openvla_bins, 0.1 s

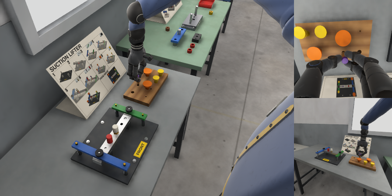R -49 -117 1209, 0 71 71, -52 60 -60, 5, tips 0 -14 176, 15 13 177, -15 13 178. Base. Camera 856, 0 -71 -71

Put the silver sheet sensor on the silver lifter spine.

128 128 128 128 128 128 0 128 128 128 128 128 128 128 128 128 128 128 128
